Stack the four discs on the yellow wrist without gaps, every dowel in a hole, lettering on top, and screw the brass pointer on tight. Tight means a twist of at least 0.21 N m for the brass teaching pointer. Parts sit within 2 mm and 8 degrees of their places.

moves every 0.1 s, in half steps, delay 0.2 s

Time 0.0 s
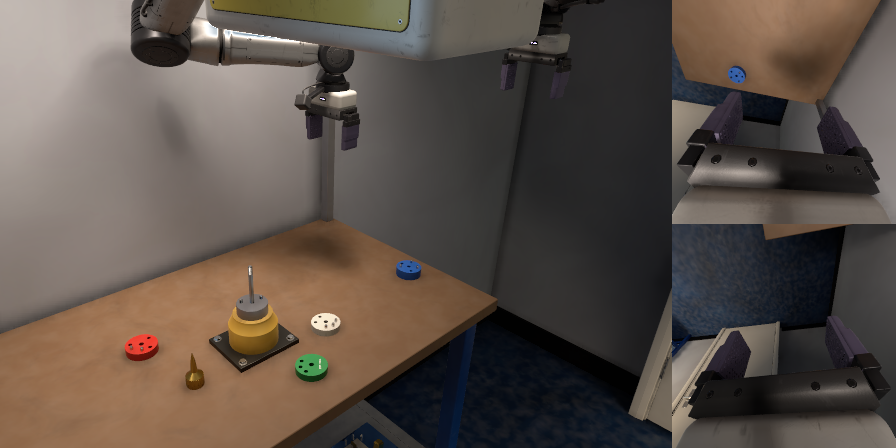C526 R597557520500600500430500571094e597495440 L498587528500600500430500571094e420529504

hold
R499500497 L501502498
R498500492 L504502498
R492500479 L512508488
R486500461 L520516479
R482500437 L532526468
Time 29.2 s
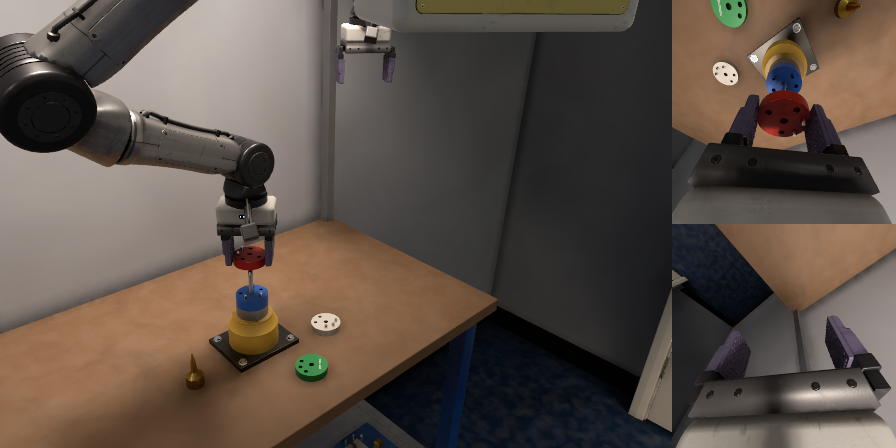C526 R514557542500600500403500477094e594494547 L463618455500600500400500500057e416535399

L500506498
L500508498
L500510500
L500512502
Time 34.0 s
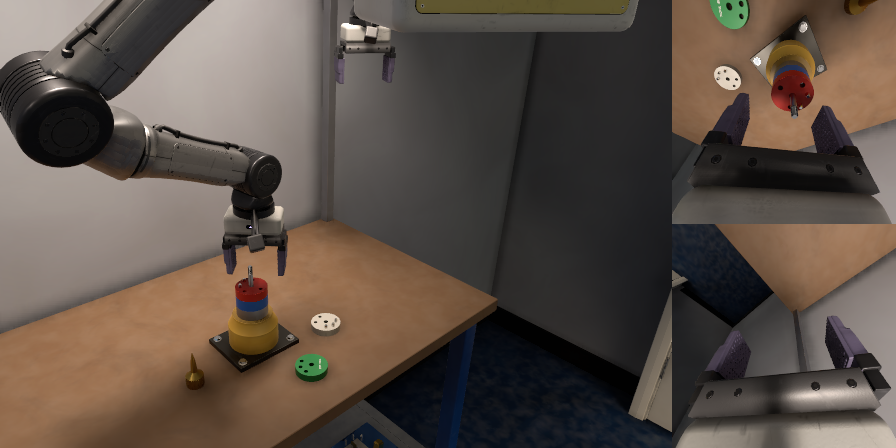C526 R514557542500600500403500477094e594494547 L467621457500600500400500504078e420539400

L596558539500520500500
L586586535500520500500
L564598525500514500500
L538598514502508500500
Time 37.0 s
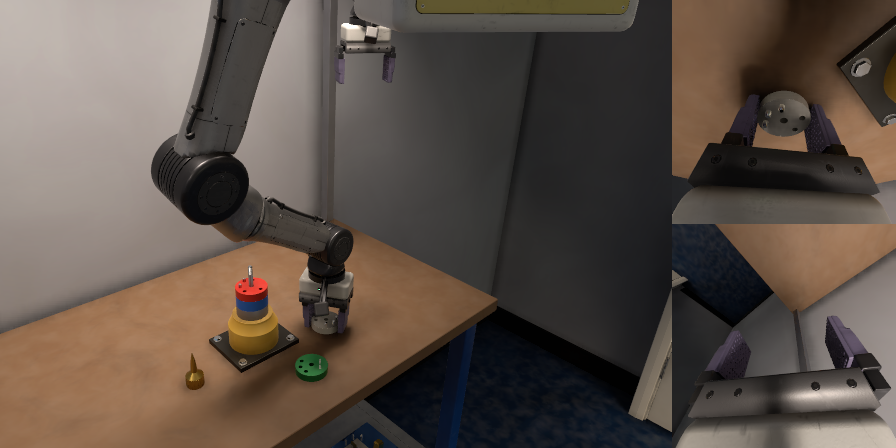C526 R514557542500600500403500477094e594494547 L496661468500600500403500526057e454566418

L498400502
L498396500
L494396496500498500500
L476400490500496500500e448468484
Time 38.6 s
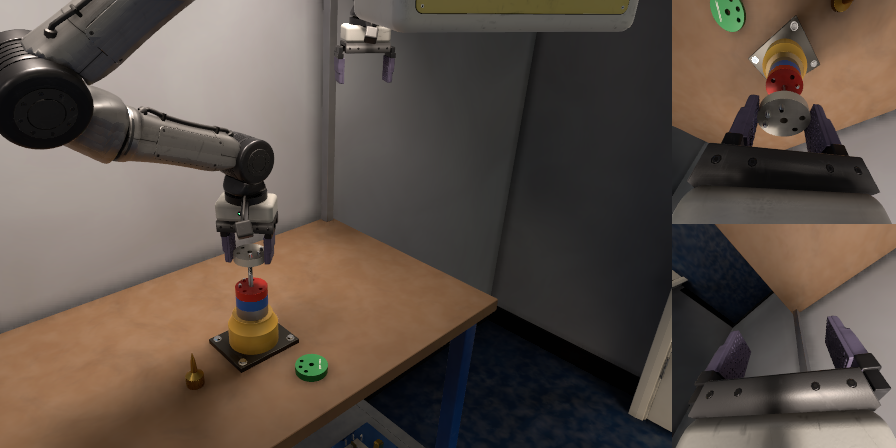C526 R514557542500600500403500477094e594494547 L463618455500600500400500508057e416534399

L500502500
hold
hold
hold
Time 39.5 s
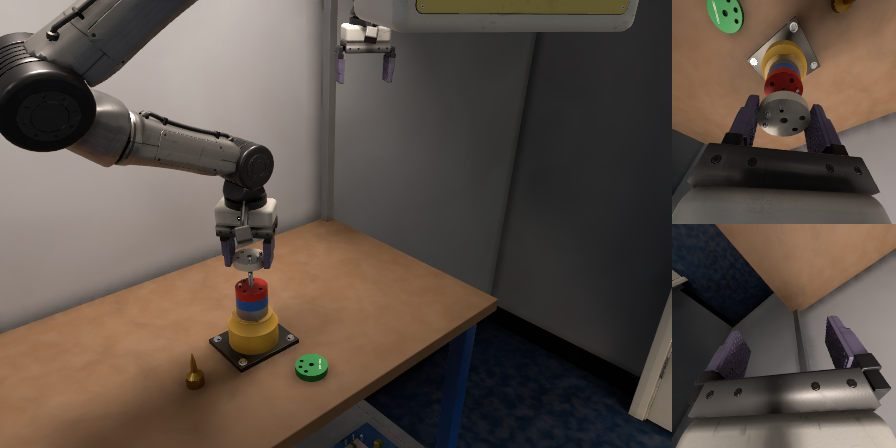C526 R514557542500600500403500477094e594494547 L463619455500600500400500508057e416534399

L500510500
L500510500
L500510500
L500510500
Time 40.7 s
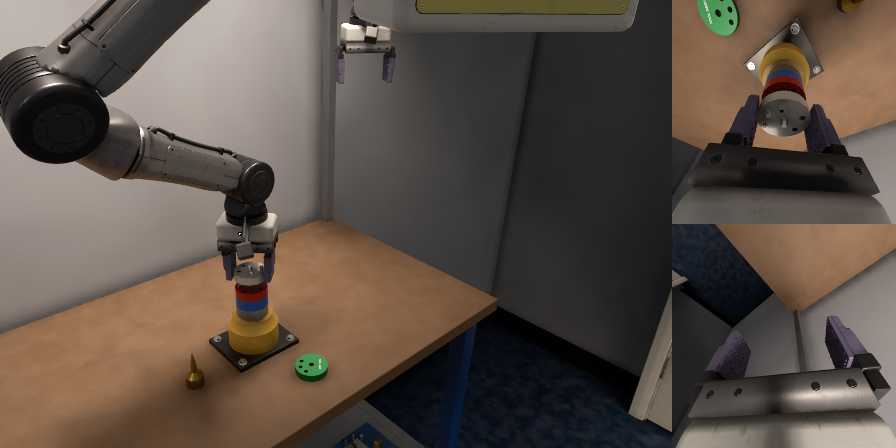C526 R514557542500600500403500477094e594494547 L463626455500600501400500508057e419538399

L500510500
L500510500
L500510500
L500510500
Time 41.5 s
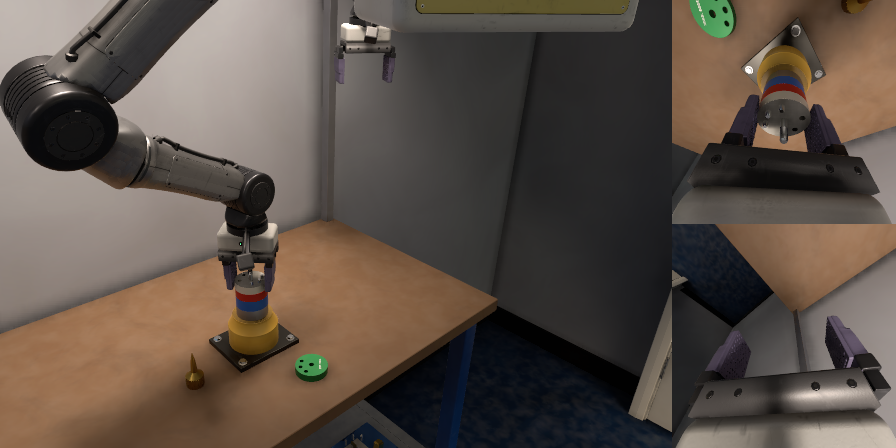C526 R514557542500600500403500477094e594494547 L463631455500600500400500508057e421540400

L500500500
hold
hold
L500500500
L500500500500500500510
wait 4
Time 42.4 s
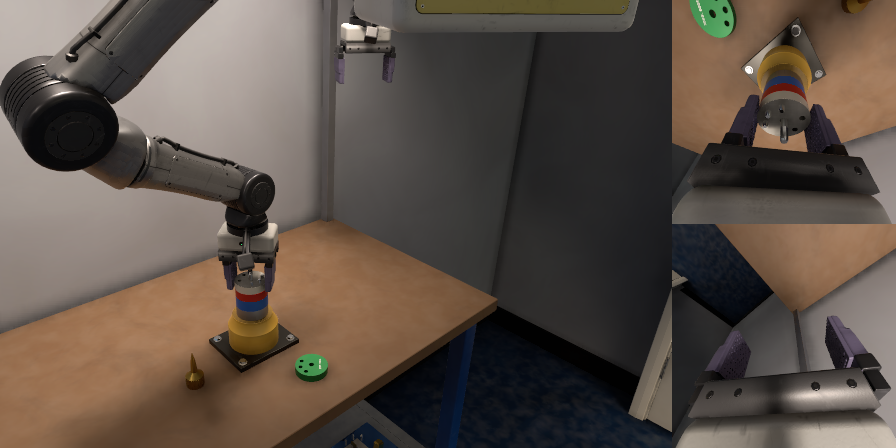C526 R514557542500600500403500477094e594494547 L463631455500600500400500508057e421540400

hold
L500498500500500500511
L500494500
L500480498
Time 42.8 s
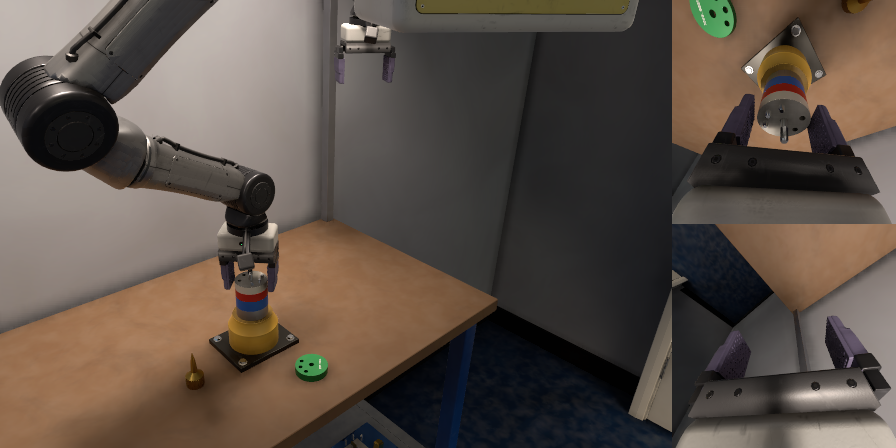C526 R514557542500600500403500477094e594494547 L463631455500600500400500508071e421540400

L506454494
L518438488
L540438474
L560456461
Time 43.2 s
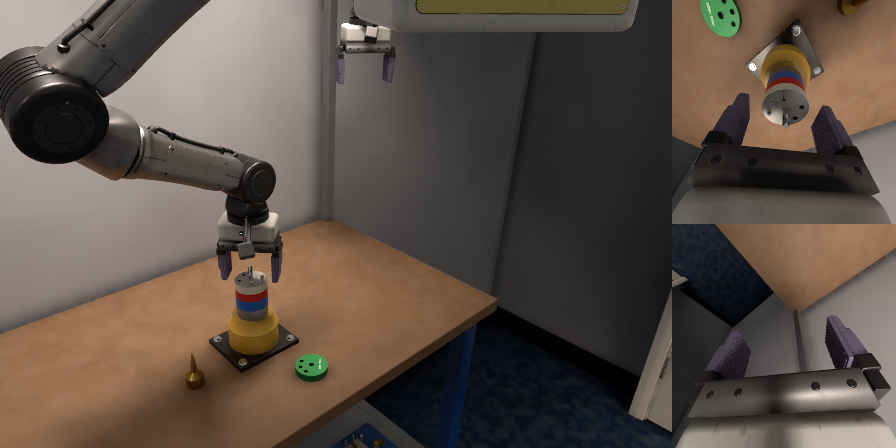C526 R514557542500600500403500477094e594494547 L464624454500600500400500508078e419538399

L578490449
L586526445
L584560447
L566584457
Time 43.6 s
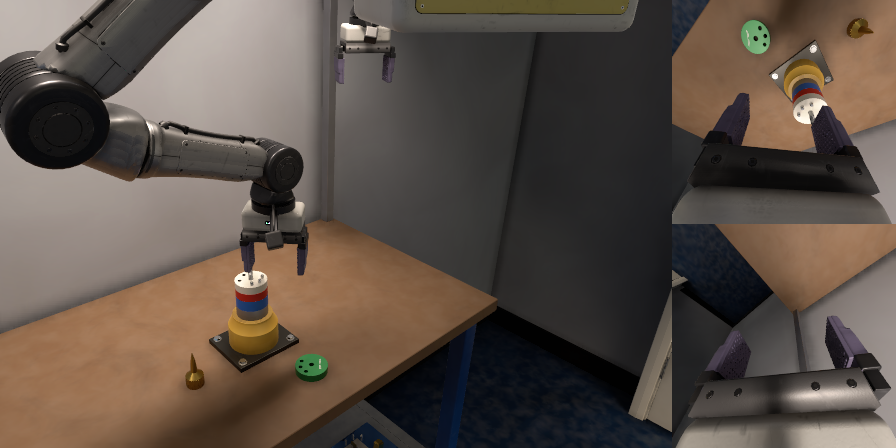C526 R514557542500600500403500477094e594494547 L477618445500600501400500508078e422538394

L544598472498500500500
L524598486
L508588496e536532516
L500568498e524522518
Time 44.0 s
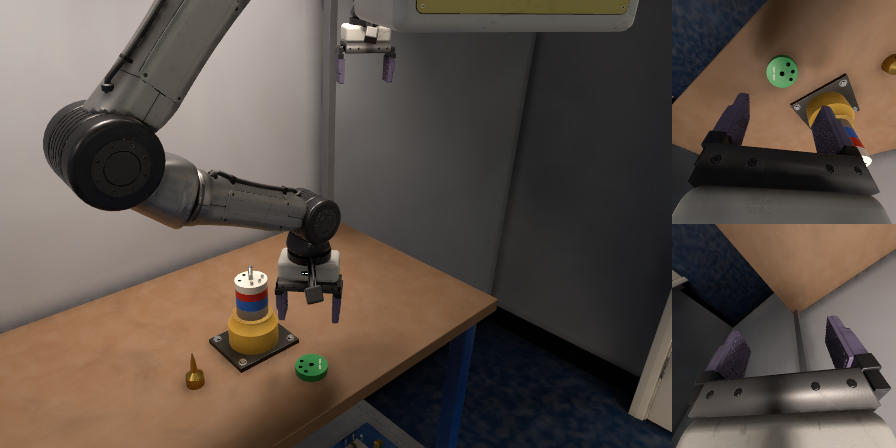C526 R514557541500600500403500477094e594494547 L490637437500600500400500508078e437548389

L498540500e514514512
L500518498
L500508500
hold
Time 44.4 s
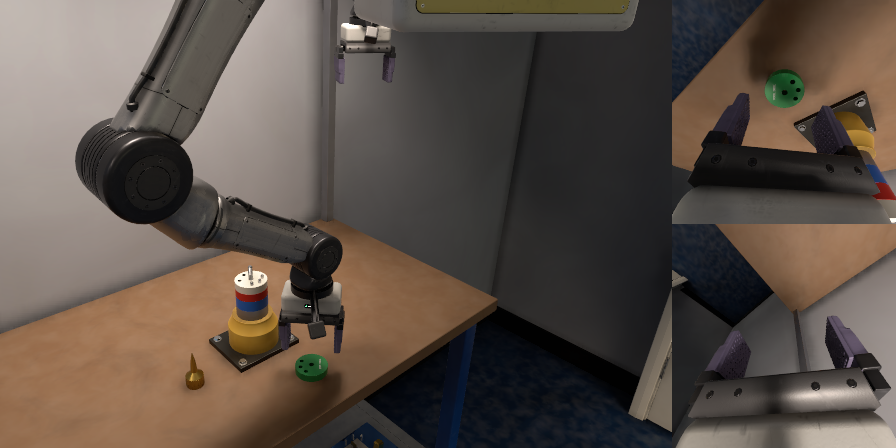C526 R514557542500600500403500477094e594494547 L491649436500600500400500508078e443554392

hold
hold
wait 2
L500518502
L500538502
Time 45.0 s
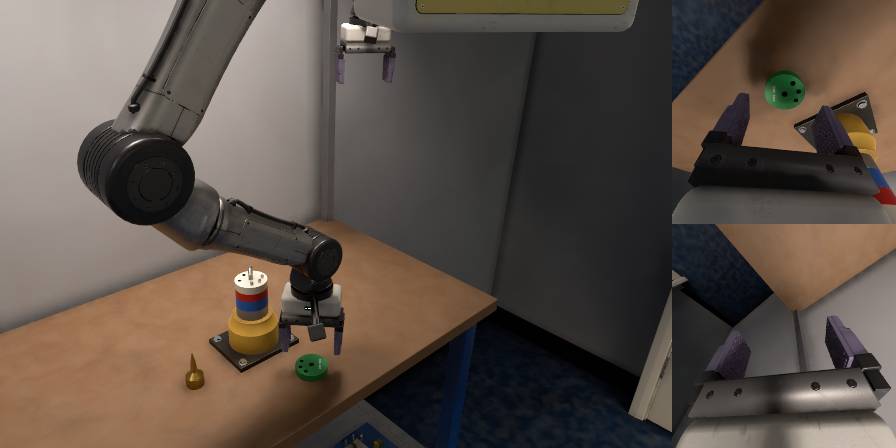C526 R514557542500600500403500477094e594494547 L491650436500600500400500508078e443554392

L502550500
L500552500502500500469
L500538500
L500520500
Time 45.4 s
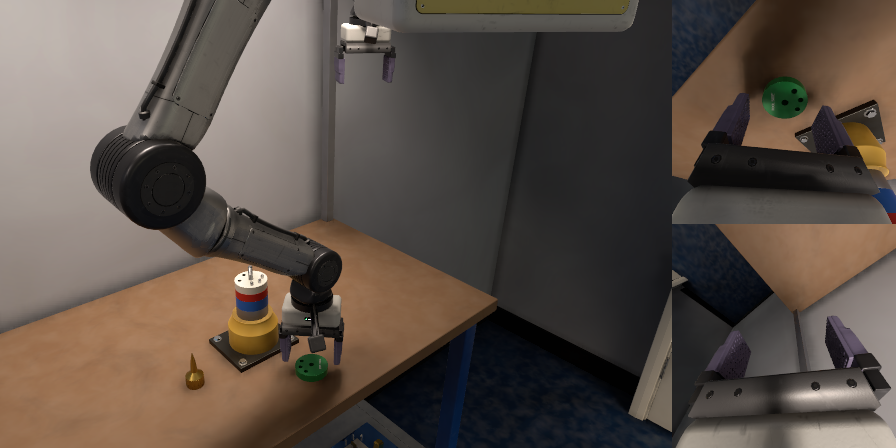C526 R514557542500600500403500477094e594494547 L491657437500600500400500508078e446557394

hold
hold
L500500500
hold
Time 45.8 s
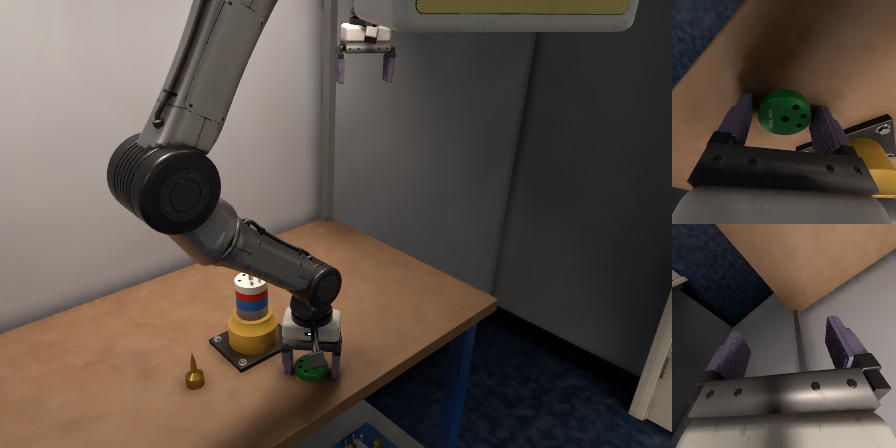C526 R514557542500600500403500477094e594494547 L491663437500600500400500508068e449559396

hold
hold
L500494500
L500484500
L498460502500494500500
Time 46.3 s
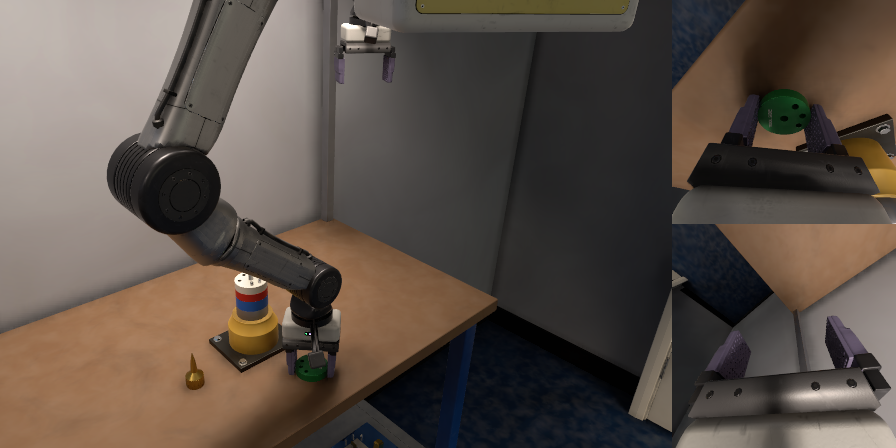C526 R514557542500600500403500477094e594494547 L491663437500600500400500508057e449559396

L492434504500486500500
L484412508500466500500e466468468
L476402516500446500500e470464462
L468396522500426500500e482464454
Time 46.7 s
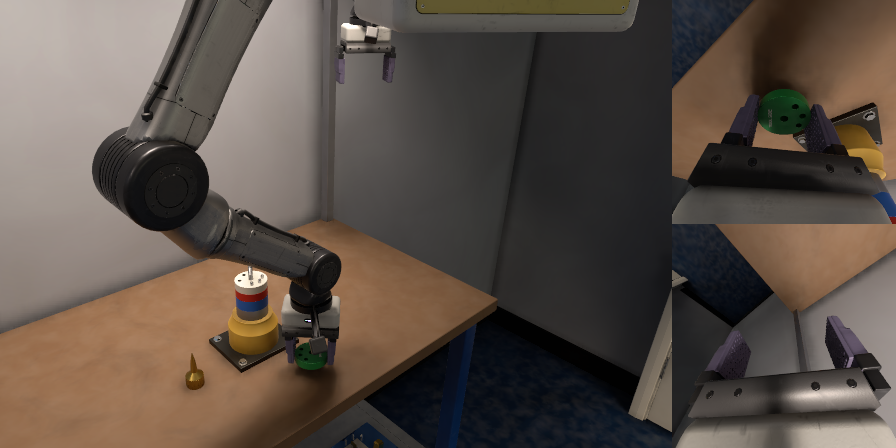C526 R514557542500600500403500477094e594494547 L490654437500600500400500503057e446555392

L462396524498412500500e492466452
L460396526500406502500e502470452
L460400528500406502500
L460420528500406500500
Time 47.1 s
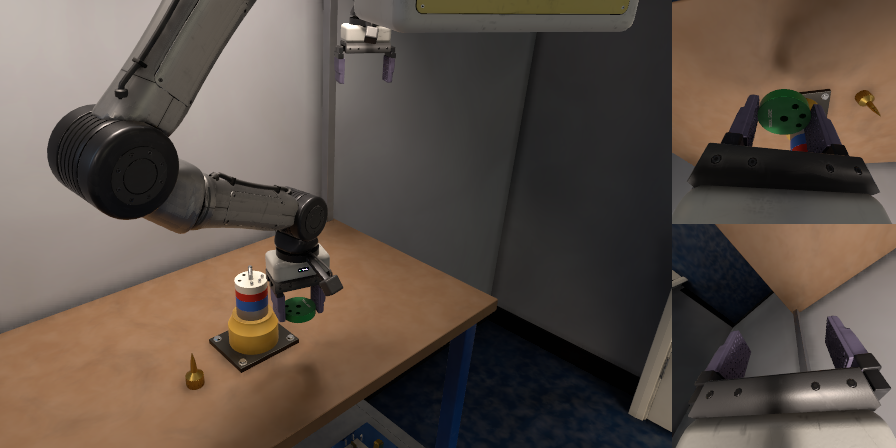C526 R514557542500600500403500477094e594494547 L485635441500600500408500460057e441548383

L458442528500404500500
L460472526500404500500
L460496526500406502500
L460510526500408502500e574532499
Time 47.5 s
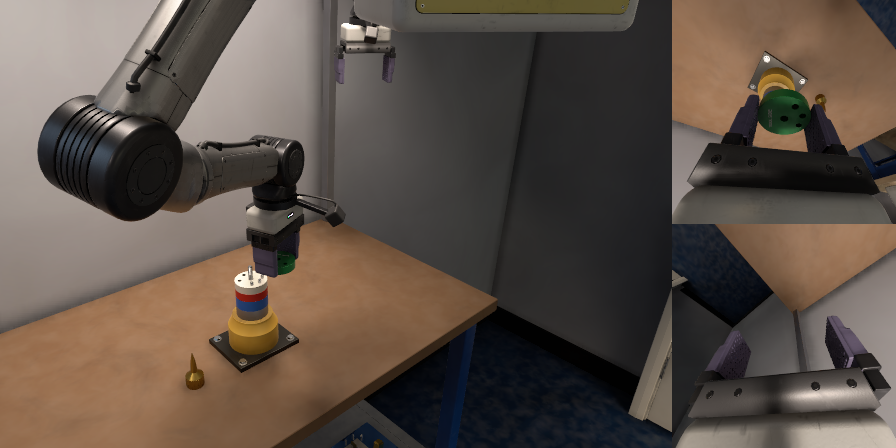C526 R514557542500600500403500477094e594494547 L475614447500600500465500407057e446545374

L462514526500412502500e570534509
L468514522500426500500
L478514516500446500500
L486514508500468502500
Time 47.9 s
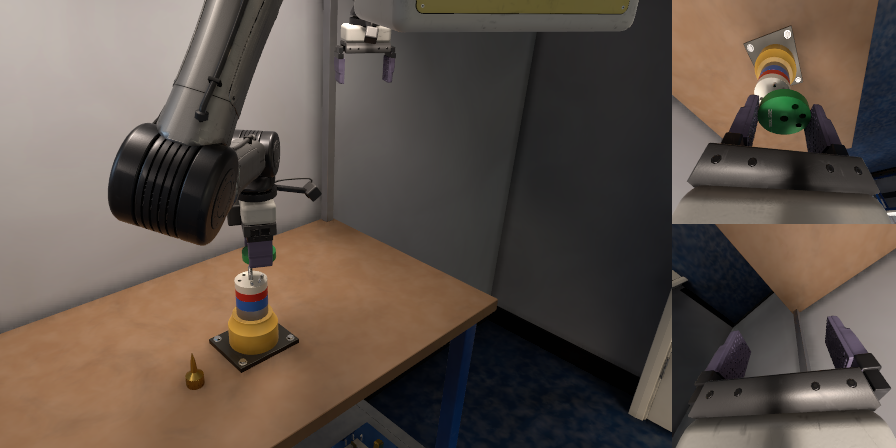C526 R514557542500600500403500477094e594494547 L467614452500600500525500403057e462551373

L494512504500488502500
hold
L500502500
L500502500
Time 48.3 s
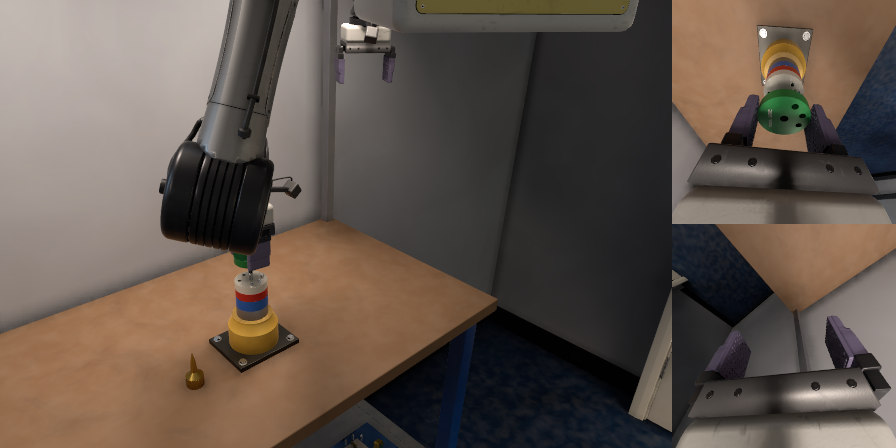C526 R514557542500600500403500477094e594494547 L463618455500600500557500418057e470555375

hold
hold
L500500500
hold
hold
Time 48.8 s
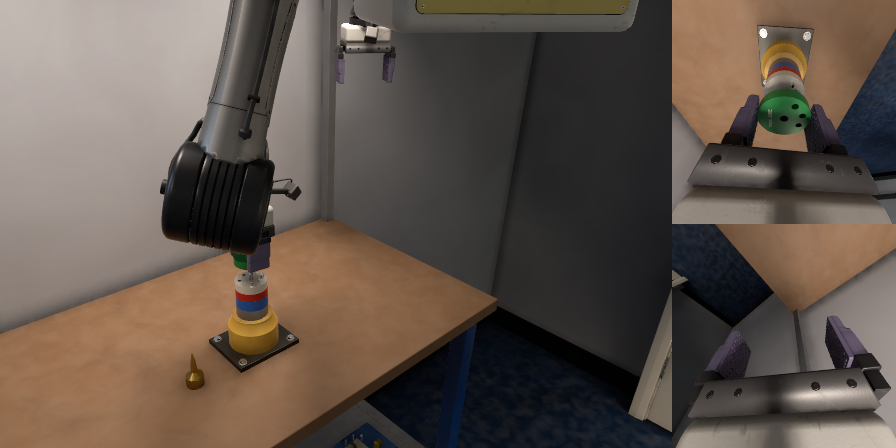C526 R514557542500600500403500477094e594494547 L463618455500600500557500418057e470555375

hold
L500502500
L498506500502498498500
L498508500
L498510500500500500500
L500510500
L500510500
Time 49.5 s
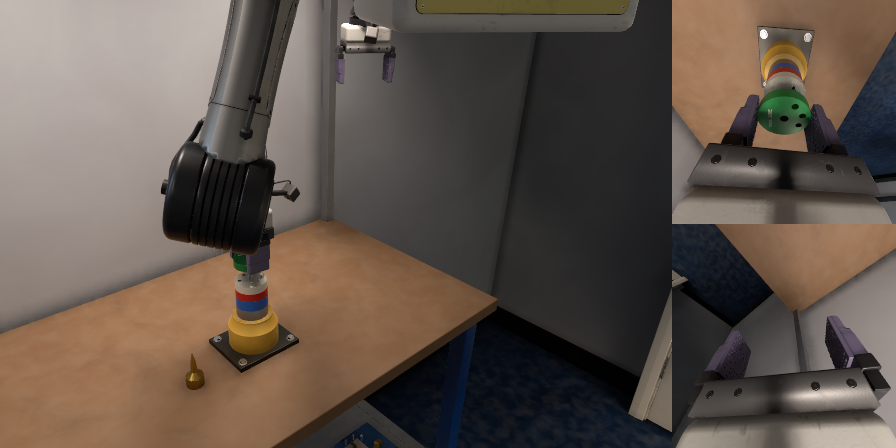C526 R514557542500600500403500477094e594494547 L462620455500600500557500418057e470555375

L500510500
L500510500
L500512500
L500512500
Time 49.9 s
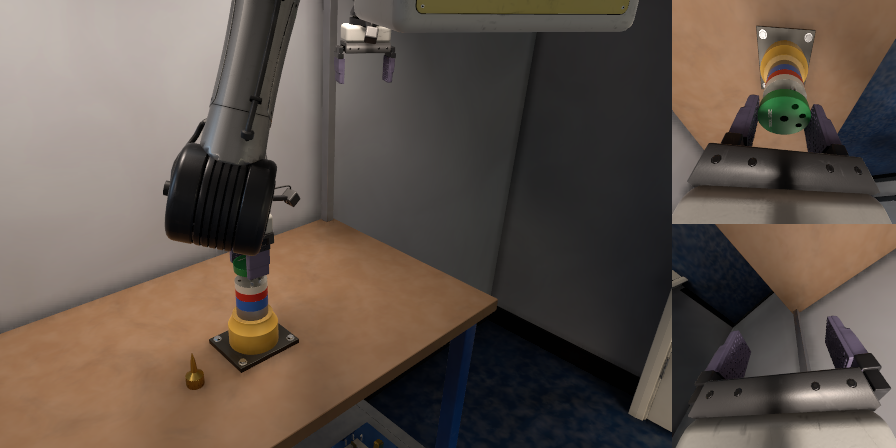C526 R514557542500600500403500477094e594494547 L462622455500600500557500418057e470555376

L500510500
L502510500
L500510500
L500510500
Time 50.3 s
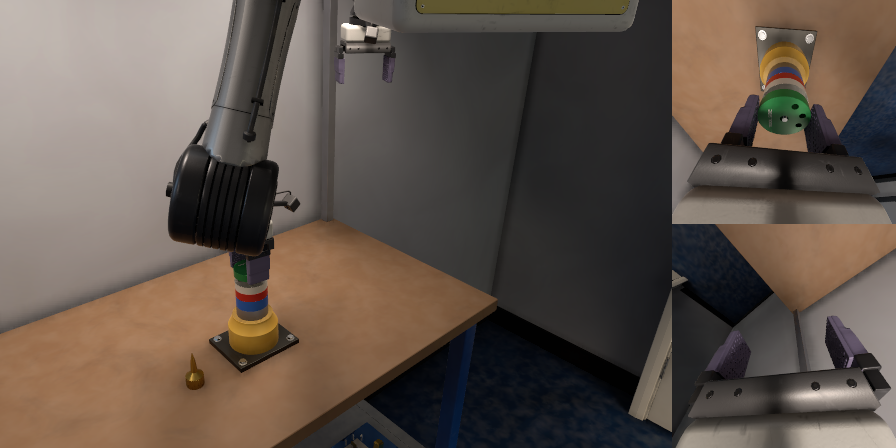C526 R514557542500600500403500477094e594494547 L462625455500600500557500418057e471556377

L500510500
L500510500
hold
hold
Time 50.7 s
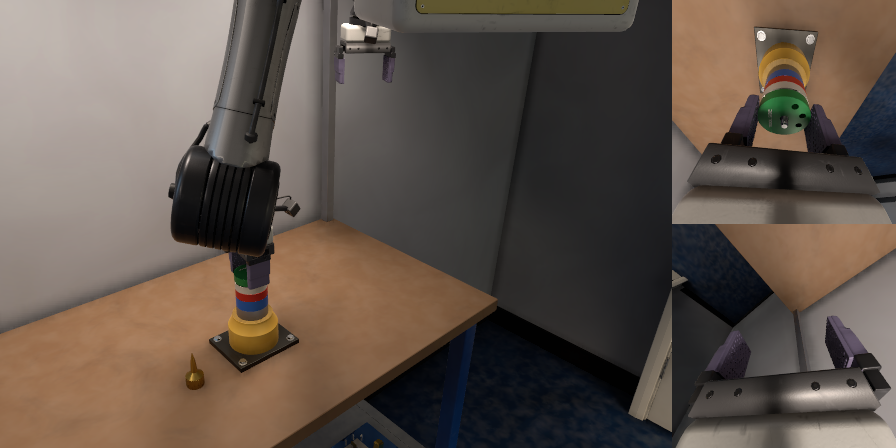C526 R514557542500600500403500477094e594494547 L462627455500600500557500418057e471556377

L500500500
hold
hold
hold
L500500500500500500510
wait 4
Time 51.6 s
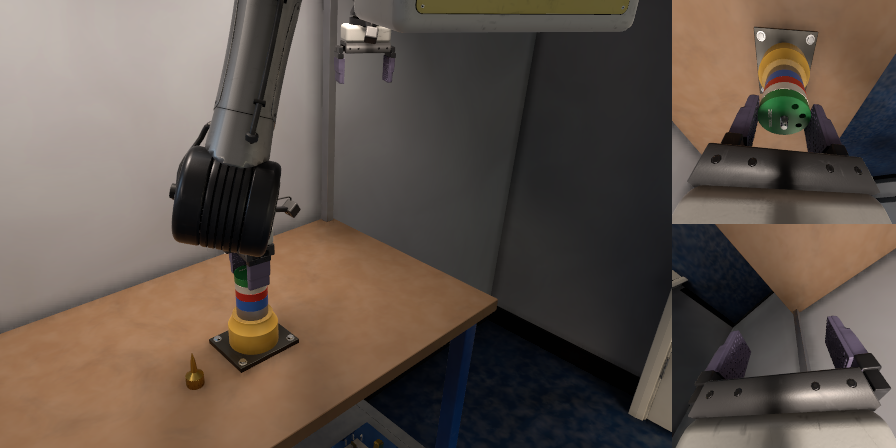C526 R514557542500600500403500477094e594494547 L462627455500600500557500418057e471556377

hold
L500500500500500500511
L500496500
L500488500
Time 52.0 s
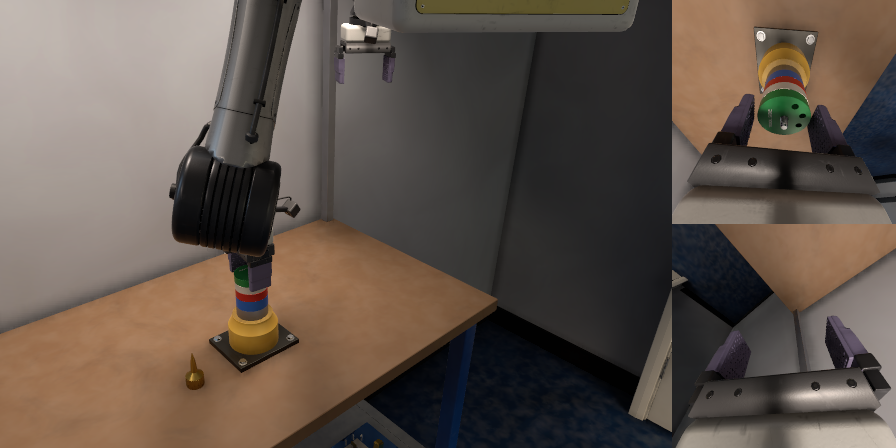C526 R514557542500600500403500477094e594494547 L462627455500600500557500418067e471556377

L498474498500498500500
L494458492500492500477
L482464476500478500500
L468484458500462500500
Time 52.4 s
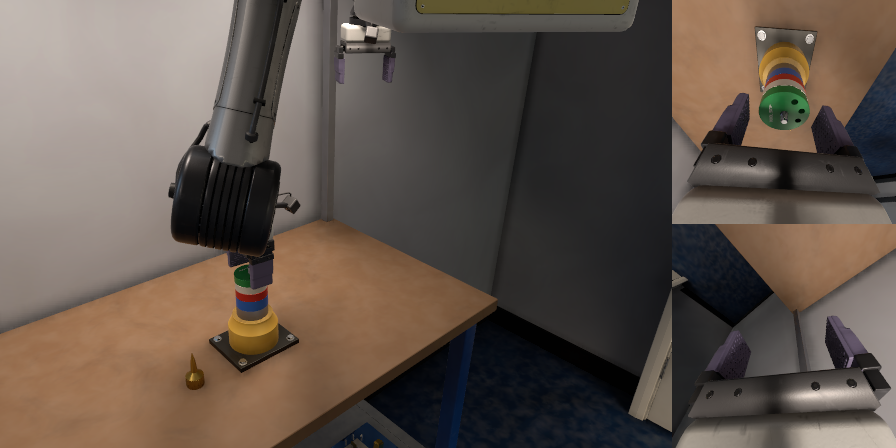C526 R514557542500600500403500477094e594494547 L462624455500600500558500418078e471556376

L455508440500444500500e536480466
L443530428500432500500e544484472
L439550421500428500500e548492484
L443564424500430500500e546502500
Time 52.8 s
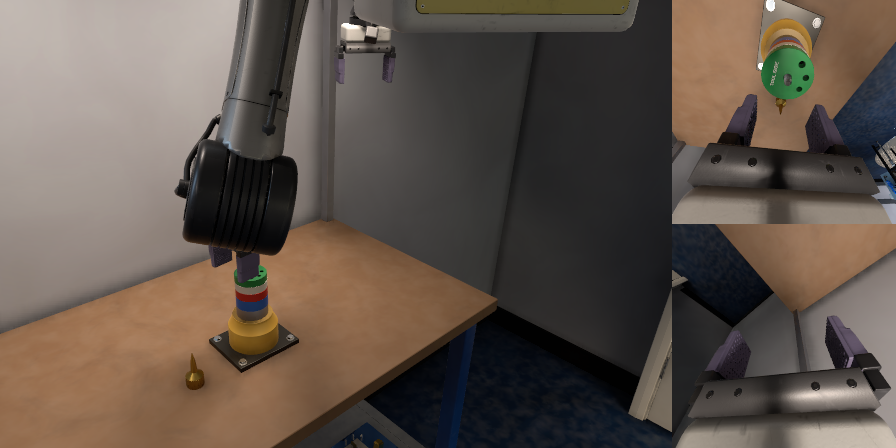C526 R514557542500600500403500477094e594494547 L456620446500600500578500437057e476552370

L451572436500440500500e534512514
L462574452498456502500e518518522
L478566474498474502500e506518524
L492556490500488502500
